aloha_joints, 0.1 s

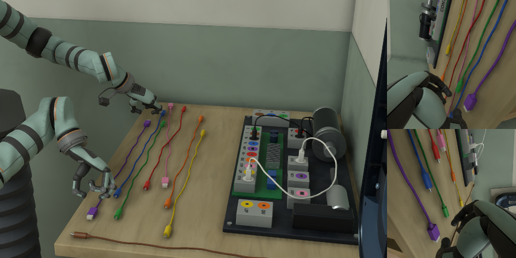R joints -8 24 -28 130 23 -143 94, 267 -313 877, -26 -45 -85, 86 -50 0, 15, tips 14 20 91, 14 59 92, 5 37 63. L joints 44 29 -60 94 32 -91 61, 515 115 878, 22 45 -87, -90 44 0, 15, tips 14 -20 91, 14 -59 92, 6 -36 63. Torso joints 331. Base. Camera 103 -1329 1484, 33 85 -40, 93 -36 1
[0.772, 0.513, -1.041, 1.642, 0.566, -1.581, 1.058, 0.19, 0.014, -0.020, 0.091, 0.014, -0.059, 0.092, 0.006, -0.036, 0.063, -0.140, 0.420, -0.483, 2.273, 0.400, -2.491, 1.636, 0.19, 0.014, 0.020, 0.091, 0.014, 0.059, 0.092, 0.005, 0.037, 0.063, 0.331, 0.000, 0.000, 0.000]

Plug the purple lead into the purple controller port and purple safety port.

[0.770, 0.482, -1.100, 1.608, 0.464, -1.602, 1.061, 0.19, 0.014, -0.019, 0.091, 0.014, -0.059, 0.092, 0.006, -0.036, 0.063, -0.108, 0.384, -0.540, 2.147, 0.327, -2.553, 1.632, 0.19, 0.014, 0.019, 0.091, 0.014, 0.059, 0.092, 0.005, 0.037, 0.063, 0.331, 0.000, 0.000, 0.000]
